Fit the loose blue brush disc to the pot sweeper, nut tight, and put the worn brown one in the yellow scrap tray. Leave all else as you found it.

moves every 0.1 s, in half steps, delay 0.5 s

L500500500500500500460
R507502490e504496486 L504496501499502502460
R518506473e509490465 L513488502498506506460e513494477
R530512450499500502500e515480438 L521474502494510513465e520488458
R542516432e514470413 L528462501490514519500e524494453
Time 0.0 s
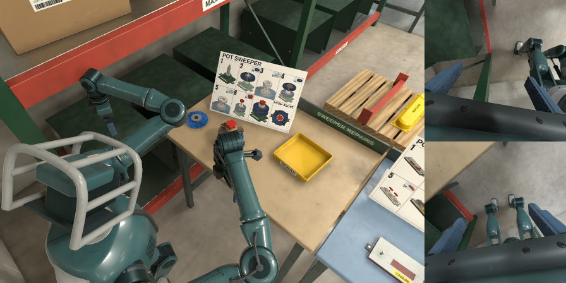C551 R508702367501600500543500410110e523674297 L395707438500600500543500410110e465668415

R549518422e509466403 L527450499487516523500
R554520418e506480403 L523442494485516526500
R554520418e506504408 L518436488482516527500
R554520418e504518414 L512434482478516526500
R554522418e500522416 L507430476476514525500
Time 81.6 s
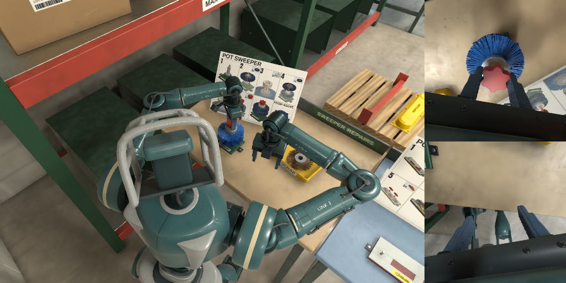C551 R545721402500600500592500460076e599677350 L517734459500600501495499600042e444685440

L498502499497604501500
L498502499499604502500
L498500499499604502500
L498500499499604502500
L498498499499604502500
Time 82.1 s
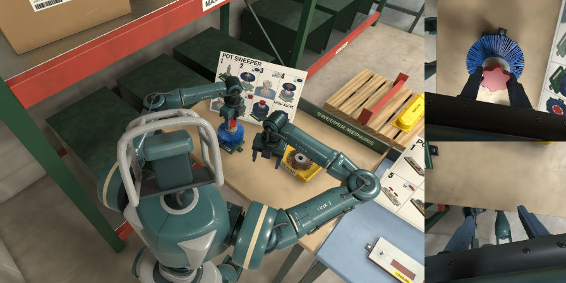C551 R545721402500600500592500460076e599677350 L517734459500600501579499561042e444685440

L498498499499604502500
L498496499499602502500
L498496499499586502500
L498496499499562502500
L498496499499534502500
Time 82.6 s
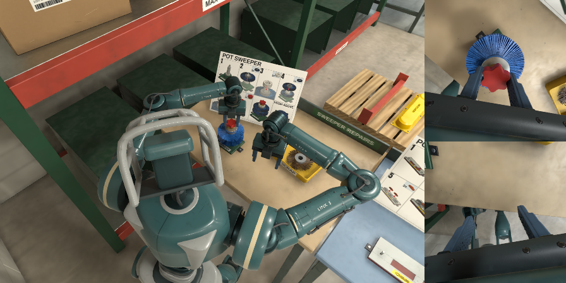C551 R545721402500600500592500460076e599677350 L517734459501600501595499469042e444686440

hold
hold
L498498499501496503514
L498498499501488503513
L498500499499462502500
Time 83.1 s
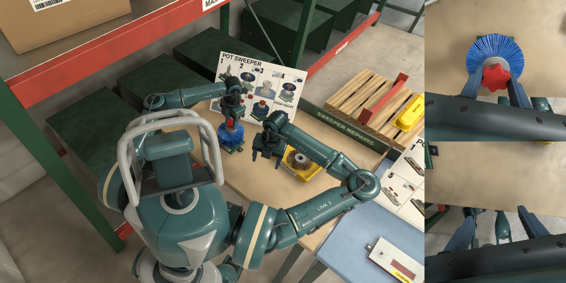C551 R545721402500600500592500460076e599677350 L517734459501600500548500412042e444686440

L500502500500432500500
L500502500500408500500
L500502500500394500500
L500502500500390500500
L500502500500388500500
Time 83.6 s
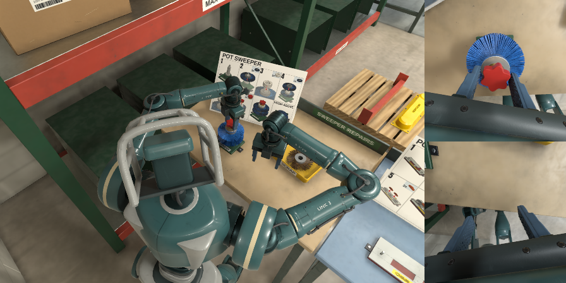C551 R545721402500600500592500460076e599677350 L517733459500600501553501415055e444686440

L500500500500388500500
L500500500500388500500
L500500500500390500500
L500500500500388500500
L500500500500388500500
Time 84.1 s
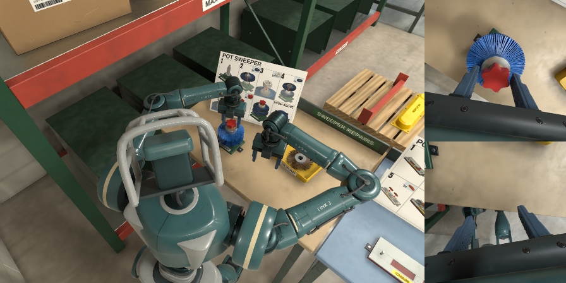C551 R545721402500600500592500460076e599677350 L517734459500600500599500489055e444686440

L500500500500388500500
L500500500499388502500e501488498
L500498500499390502500
L500498500502390501500
L500500500502388501500
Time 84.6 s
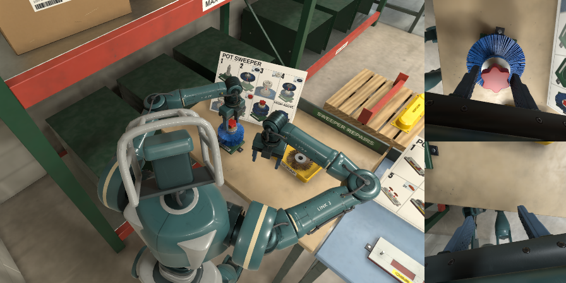C551 R545721402500600500592500460076e599677350 L517734459500600500560500580055e444686440

L499500502502388501500
L500500500500388500500
L500500500500388500500
L500500500502388501500
L500500500502390501500
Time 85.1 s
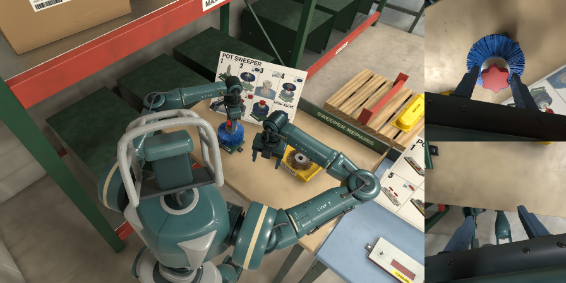C551 R545721402500600500592500460076e599677350 L517734459500600500461500592055e444684440

L501500498500390500500
L500500500500388500500
L500500500500392500500
L500500500500408500500
L500500500500428500500
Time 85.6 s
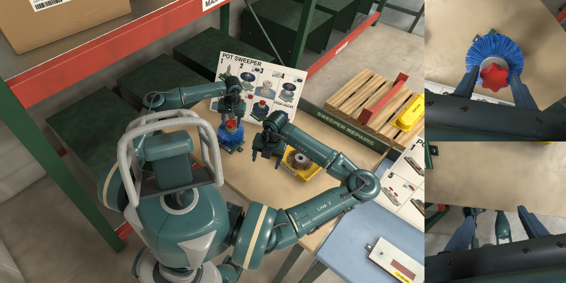C551 R545721402500600500592500460076e599677350 L516734459500600500401500513055e444683440

L500500500500452500500
L500500500500472500478
L500500500500486500500
hold
L500500500500510500500
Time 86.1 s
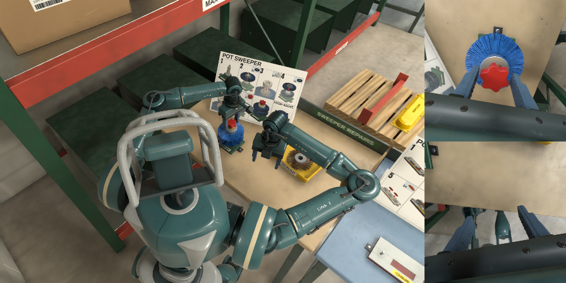C551 R545721402500600500592500460076e599677350 L516734459500600500431500428055e443683440

L500500500500528500500
L500500500500554500500
L500500500500578500500
L500500500500596500500
L500500500500608500500
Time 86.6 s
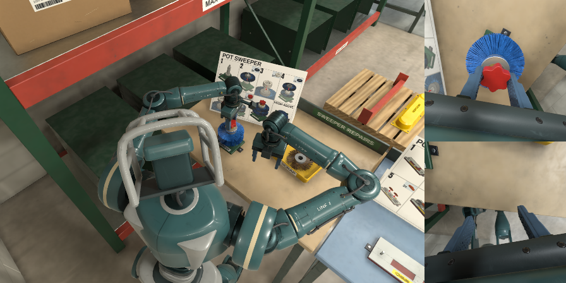C551 R545721402500600500592500460076e599677350 L517734459501600500446501416042e443683440

L498500499500612500500
L498500499500612500500
L498500499500612500500
L498500499500612500500
L498500499500612500500
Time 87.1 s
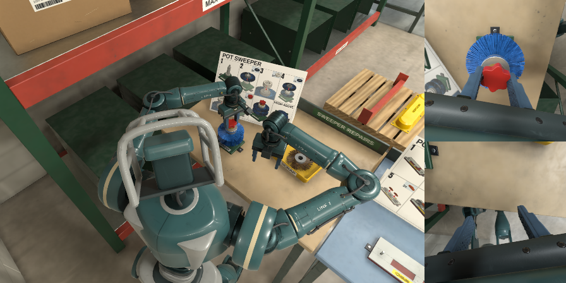C551 R545721402500600500592500460076e599677350 L517734459501600500406500467042e444683440

L498500499498610499500
L498500499498612499500
L498500499498612499500
L498500499498612499500
L497500501497612501500
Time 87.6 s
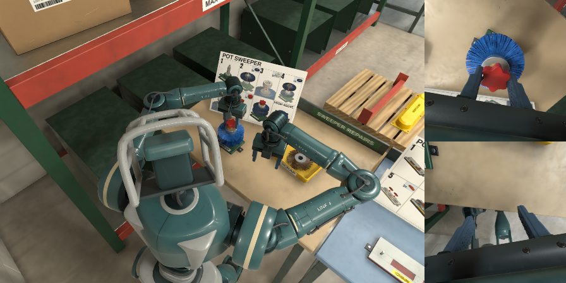C551 R545721402500600500592500460076e599677350 L517734459500600500424500565042e444684440

L497500501497612501500
L497500501497612501500
L497500501497612501500
L497500501497612501500
L497500501497612501500
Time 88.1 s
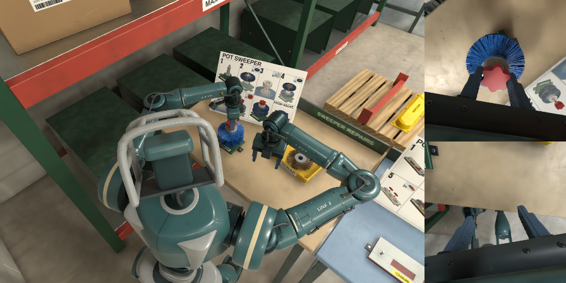C551 R545721402500600500592500460076e599677350 L517734459500600500518500598042e444685440

L497500501499612502500
L497500501499612502500
L497500501499612502500
L497500501499610502500
L499500502499608502500
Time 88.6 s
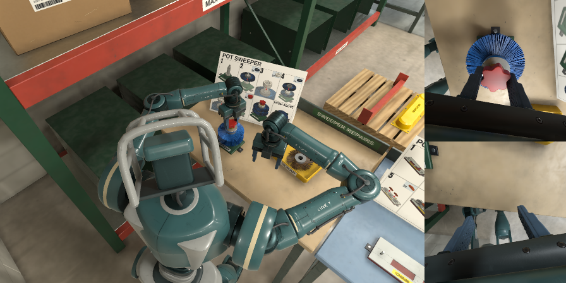C551 R545721402500600500592500460076e599677350 L517734459500600501594500534042e444686440

L499500502499590502500
L499500502499564502500
L499500502499534502500
L499500502499512502500
hold
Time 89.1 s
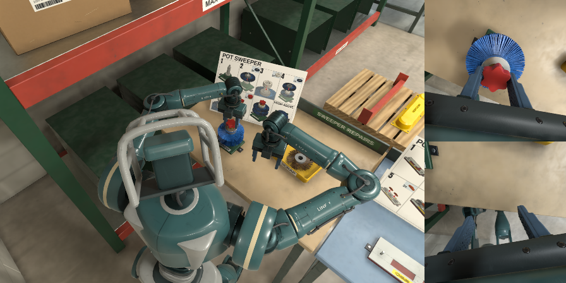C551 R545721402500600500592500460076e599677350 L517734459501600501577500437042e444686440

hold
L500500500499494502514
L500500500499486502513
L500500500499460502500
L500500500500432500500
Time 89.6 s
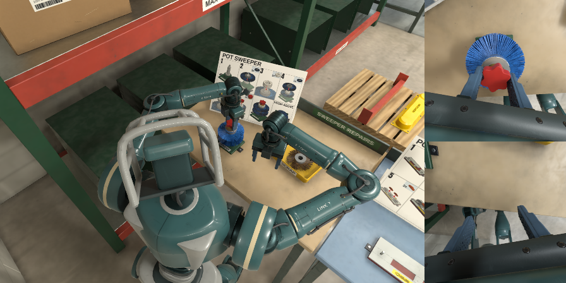C551 R545721402500600500592500460076e599677350 L517734459501600501546500411042e444687440

L500500500500410500500
L498500499500396500500
L500500500502390501500
L500500500502388501500
L501500498500388500500
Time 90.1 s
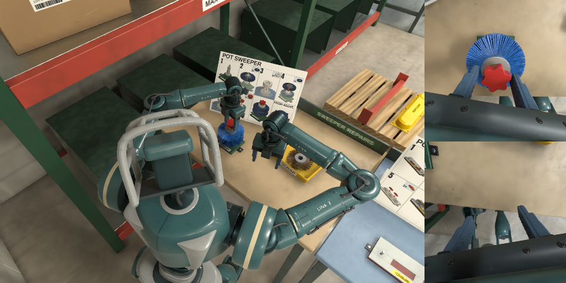C551 R545721402500600500592500460076e599677350 L517734459500600500563500423055e444687440

L500500500500388500500
L500500500500388500500
L500500500500390500500
L500500500500390500500
L500500500500388500500
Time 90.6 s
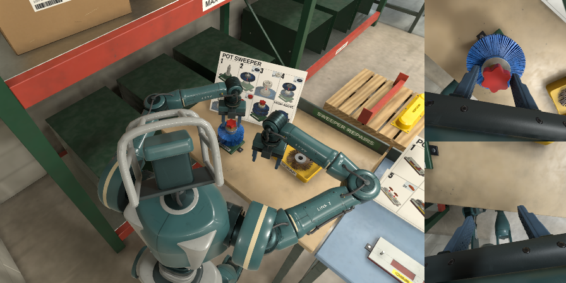C551 R545721402500600500592500460076e599677350 L517734459500600501600500510055e444686440

L500500500500388500500
L500500500500388500500e496490499
L500500500502388501500
L500498500502388501500
L501498498500388500500
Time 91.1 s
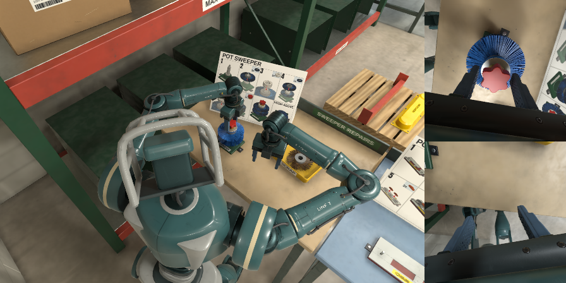C551 R545721402500600500592500460076e599677350 L517734459500600500542500591055e444686440

L500500500500390500500
L500500500500390500500
L500500500500388500500
L500500500502388501500
L500500500501388503500
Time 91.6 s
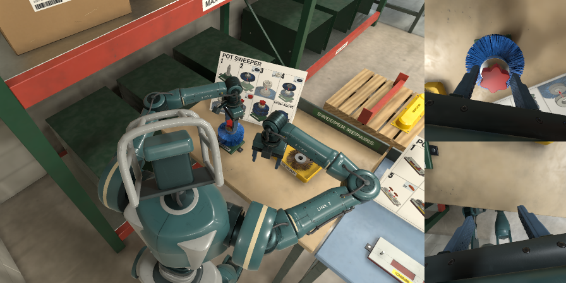C551 R545721402500600500592500460076e599677350 L517734459500600500443500582055e444684440

L500500500500388500500
L500500500500392500500
L500500500500408500500
L500500500500428500500
L500500500500452500500
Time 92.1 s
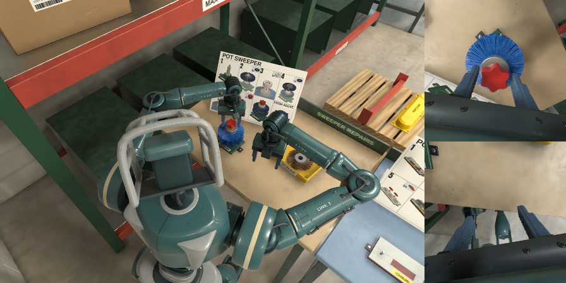C551 R545721402500600500592500460076e599677350 L516734459500600500400500492055e444684440

L500500500500472500478
L500500500500488500500
hold
L500500500500510500500
L500500500500526500500
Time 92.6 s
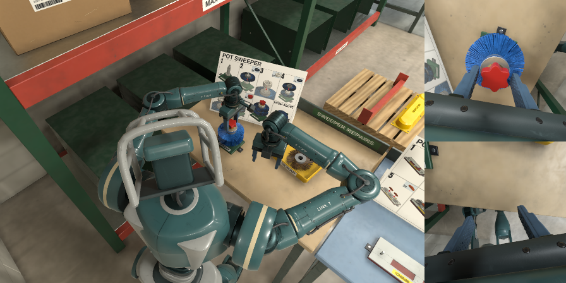C551 R545721402500600500592500460076e599677350 L516734459500600500439500421055e443683440

L500500500500554500500
L500500500500578500500
L501500498500596500500
L501500498500608500500
L499500497500612500500
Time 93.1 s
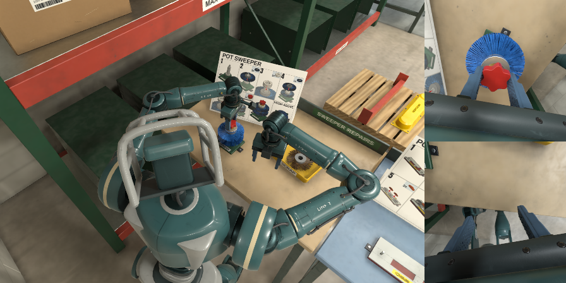C551 R545721402500600500592500460076e599677350 L516734459500600500442501419042e443683440

L498500499498612499500
L498500499498612499500
L498500499500612500500
L498500499499612502500
L498500499497612501500
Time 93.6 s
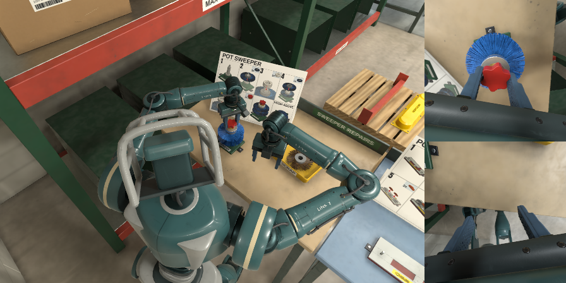C551 R545721402500600500592500460076e599677350 L517734459500600500401500487042e444684440

L497500498498612499500
L497500498497612501500
L496500499499612502500
R498500499 L496500499497612501500
L496500499499610502500
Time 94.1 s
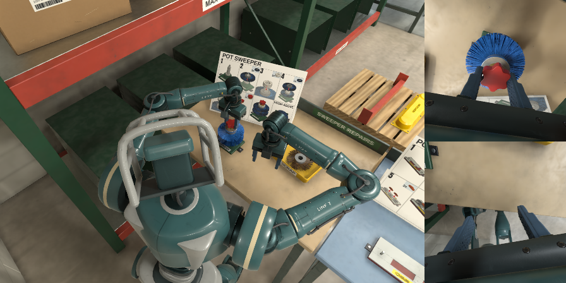C551 R545721402500600500592500460076e599677350 L517734459500600500439500579042e444685440

L497500501499612502500
L497500501499612502500
L497500501499612502500
L497500501499610502500
L496500502499612502500
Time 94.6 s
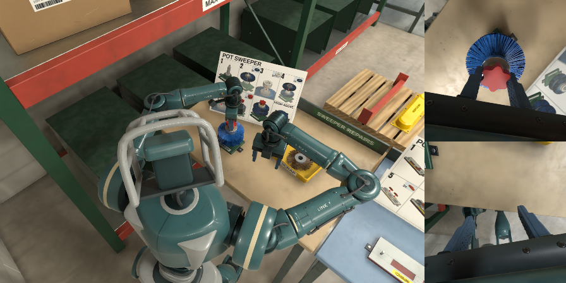C551 R545721402500600500592500460076e599677349 L517734459500600500538500593042e444686440

L497500501499612502500
L499500502499612502500
L499500502499612502500
L499500502499608502500
L499500502499588502500
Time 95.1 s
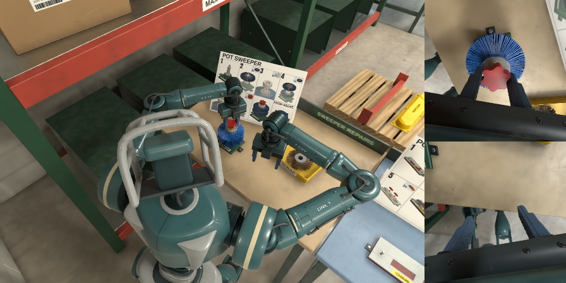C551 R545721402500600500592500460076e599677350 L517734459500600501599500515042e444686440

L499500502499564502500
L499500502499536502500
hold
hold
hold
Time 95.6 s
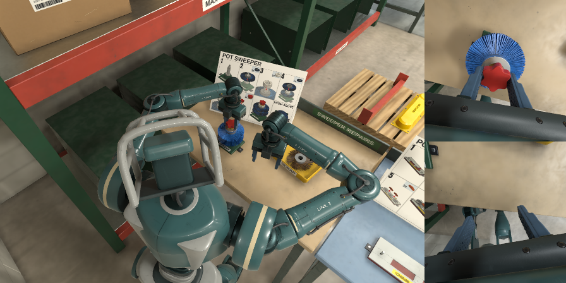C551 R545721402500600500592500460076e599677350 L517735459500600501565500424042e444687440

L500500500499494502515
L500500500499486502513
L500500500499460502500
L500500500500432500500
L500500500500410500500
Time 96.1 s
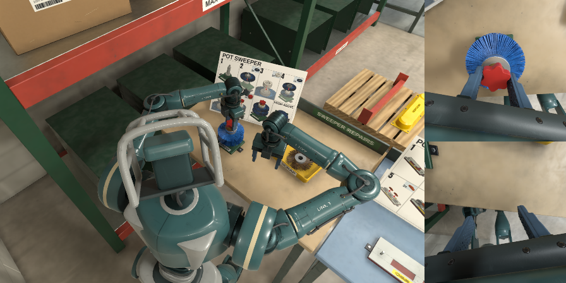C551 R545721402500600500592500460076e599677350 L517735459500600501546500411042e444687440

L500500500500396500500
L501500498502390501500
L501500498502388501500
L500500500500388500500
L500500500500388500500
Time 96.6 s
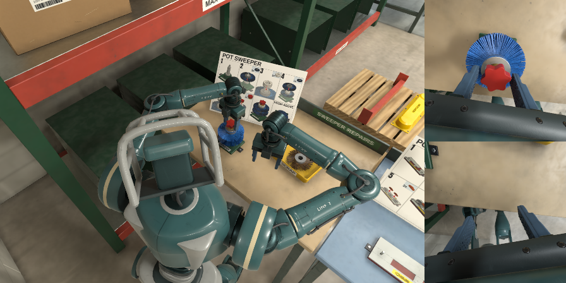C551 R545721402500600500592500460076e599677350 L517735459500600500575500434055e444687440

L500500500500388500500
L500500500500388500500
L500500500500388500500e496490499
L500500500500390500500
L500500500500388500500
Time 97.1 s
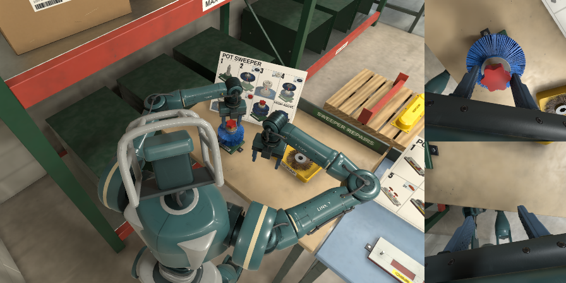C551 R545721402500600500592500460076e599677350 L517735459500600500595500530055e444686440

L500500500500388500500
L500500500502390501500
L500500500502388501500
L500500500500388500500
L500498500500388500500
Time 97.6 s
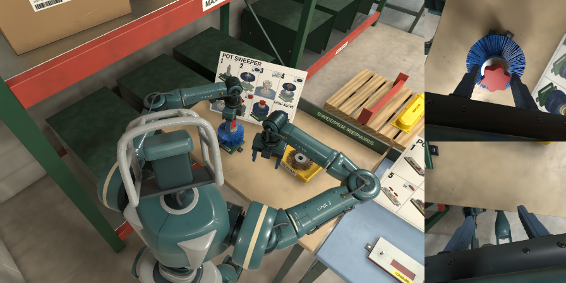C551 R545721402500600500592500460076e599677350 L517735459500600500522500598055e444685440

L500500500500390500500
L500500500500388500500
L500500500502388501500
L500500500502388501500
L500500500500390500500
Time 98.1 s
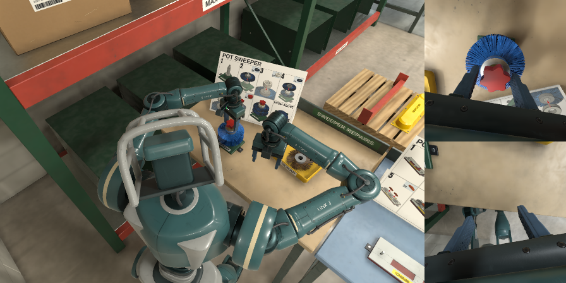C551 R545721402500600500592500460076e599677350 L517735459500600500427500568055e444685440

L500500500500392500500
L500500500500408500500
L500500500500428500500
L500500500500452500500
L500500500500472500478
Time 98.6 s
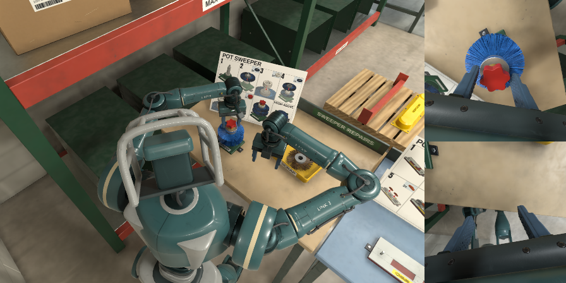C551 R545721402500600500592500460076e599677350 L517735459500600500404501471055e443684440

L500500500500486500500
L500500500500498500500
L500500500499512502500
L500500500499526502500
L500500500500552500500
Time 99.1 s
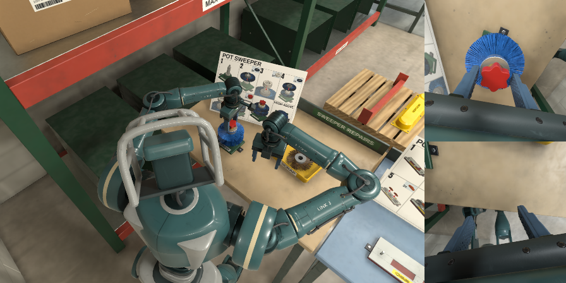C551 R545721402500600500592500460076e599677350 L516735459500600501443501418054e443683440

L500500500500578500500
L500500500500598500500
L498500499500608500500
L499500497499610502500
L499500497499612502500
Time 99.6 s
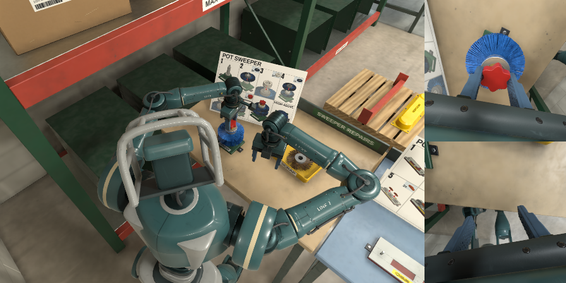C551 R545721402500600500592500460076e599677350 L517735459500600501435501424042e443684440

L498500499497612501500
L498500499497612501500
L498500499500612500500
L498500499500612500500
L498500499499612502500
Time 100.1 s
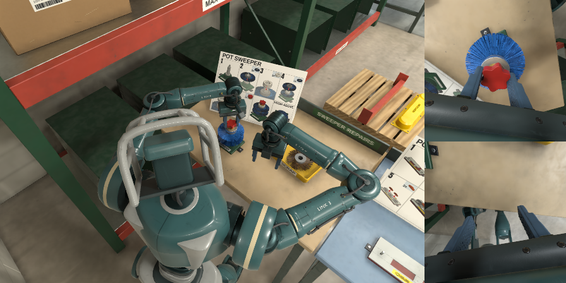C551 R545721402500600500592500460076e599677350 L517735459501600500400501507042e444685440

L498500499497612501500
L498500499497612501500
L498500499499612502500
L498500499497612501500
L497500501497612501500
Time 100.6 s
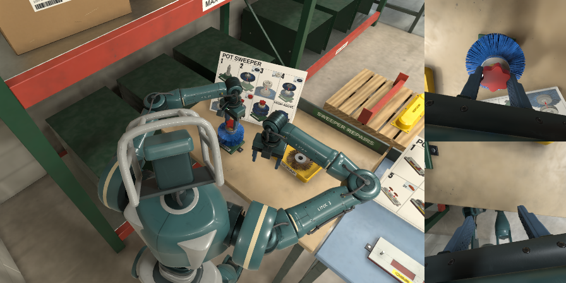C551 R545721402500600500592500460076e599677350 L517735459500600500457500590042e444685440

L497500501499612502500
L497500501499612502500
L497500501499612502500
L497500501499612502500
L497500501499612502500
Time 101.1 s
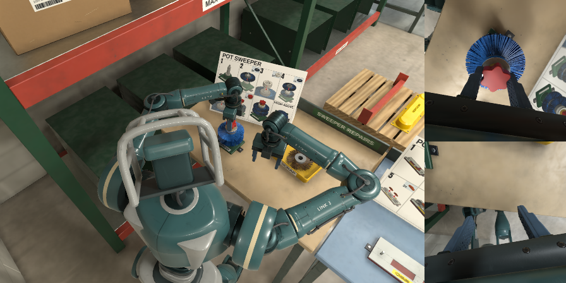C551 R545721402500600500592500460076e599677350 L517735459500600500556500583042e444686440

L497500501499612502500
L499500502499610502500
L499500502499608502500
L500500500499590502500
L500500500499564502500
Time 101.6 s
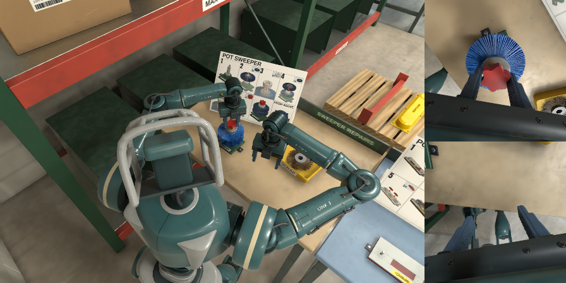C551 R545721402500600500592500460076e599677350 L517735459500600501600500493042e444686440

L500500500499534502500
L500500500499512502500
hold
hold
L500500500499496502514
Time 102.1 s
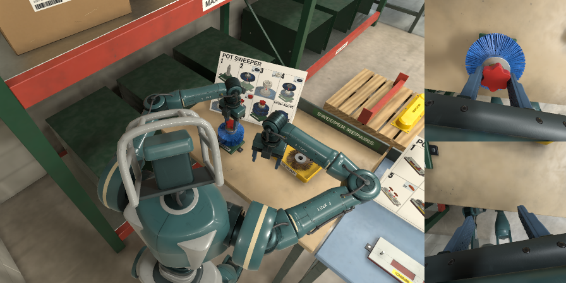C551 R545721402500600500592500460076e599677350 L517735459500600501555500416042e444687440

L500500500499488502513
L500500500500462500500
L500500500500432500500
L498500499500408500500
L500500500499396502500
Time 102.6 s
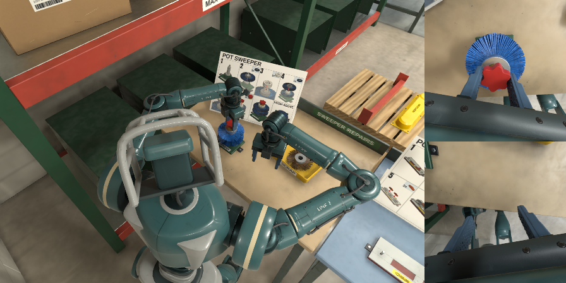C551 R545721402500600500592500460076e599677350 L517735459500600501547500412044e444687440

L500500500500390500500
L500500500502388501500
L500500500502388501500
L500500500500388500500
L500500500500388500500
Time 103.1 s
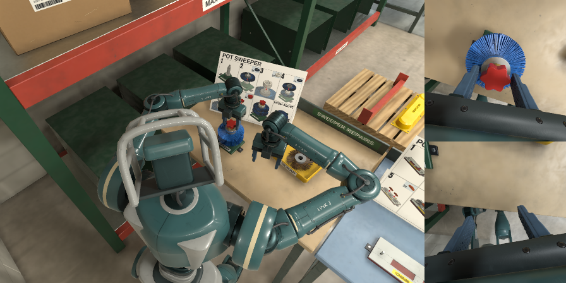C551 R545721402500600500592500460076e599677350 L517735459500600500591500459055e444687440

L500500500500388500500
L500500500500390500500
L500500500500390500500
L500500500500388500500
L500500500502388501500e498488499
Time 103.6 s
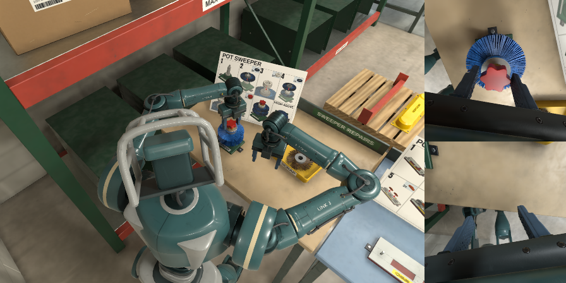C551 R545721402500600500592500460076e599677350 L517735459500600500581500558055e444687440

L500500500502388501500
L500498500500388500500
L500500500500388500500
L500500500500388500500
L501500498502388501500
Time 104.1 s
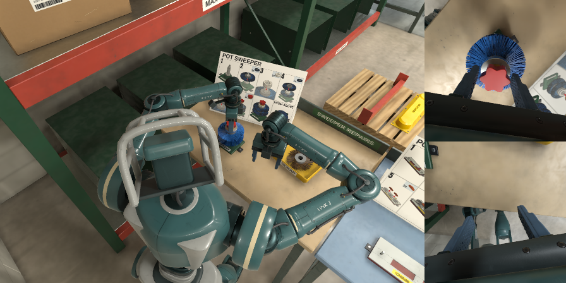C551 R545721402500600500592500460076e599677350 L517735459500600500491500600055e444686440

L500500500502388501500
L500500500500390500500
L500500500500390500500
L500500500500388500500
L500500500500390500500
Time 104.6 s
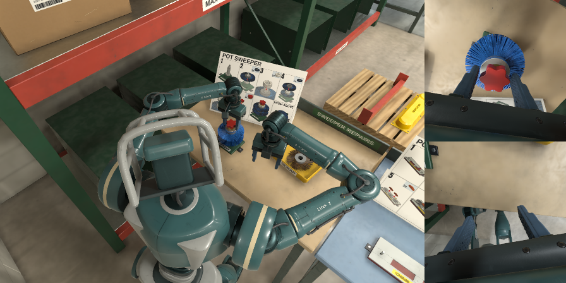C551 R545721402500600500592500460076e599677350 L517735459500600500409500542055e444684440

L500500500500408500500
L500500500500428500500
L500500500499452502500
L500500500499472502478
L500500500500488500500
